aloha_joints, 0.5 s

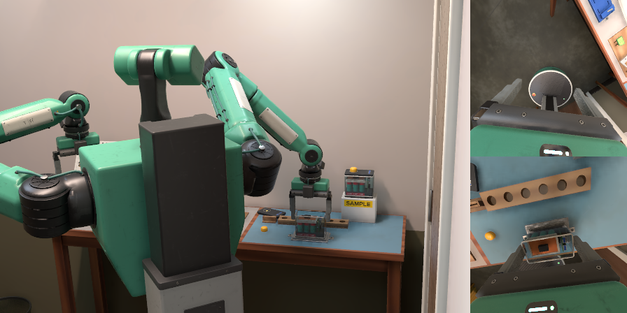R joints 120 6 124 122 79 45 107, 334 -555 71, 0 0 -100, -65 -76 0, 99. L joints 103 36 -82 117 -74 99 -97, 463 108 280, 0 0 -100, 0 -100 0, 110. Torso joints 530. Camera -1248 378 806, 88 -38 -28, -41 -91 -5
[1.792, 0.625, -1.428, 2.044, -1.286, 1.728, -1.687, 1.00, 2.096, 0.096, 2.161, 2.137, 1.374, 0.786, 1.863, 0.90, 0.530]

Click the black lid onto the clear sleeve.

[1.792, 0.625, -1.428, 2.044, -1.286, 1.727, -1.687, 1.00, 2.148, 0.029, 2.074, 2.149, 1.268, 0.867, 1.938, 0.90, 0.529]
